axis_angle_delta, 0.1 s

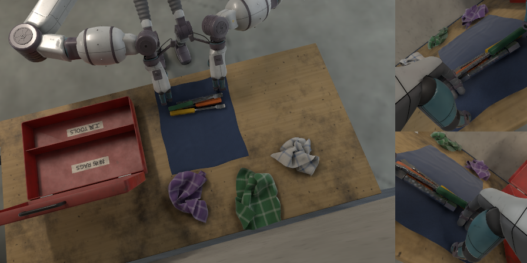R 693 -113 822, 3 -1 -100, 100 -8 3, 40, tips 21 28 153, 30 88 154, 6 88 154. L 707 116 824, 3 0 -100, -100 9 -3, 39, tips 21 -28 153, 30 -88 154, 6 -87 155. Base. Camera 1272 -104 2020, -29 6 -96, 30 95 -4

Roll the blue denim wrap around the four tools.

right position: 0.0 0.0 -0.2; gripper: 4.0; thumb: 0.0 0.1 0.1; index: 0.0 0.0 0.0; middle: 0.0 0.0 0.0
left position: 0.0 0.0 -0.3; gripper: 3.9; thumb: 0.0 0.0 0.0; index: 0.0 0.0 0.0; middle: 0.0 0.0 0.0
base: 0.0 0.0 0.0
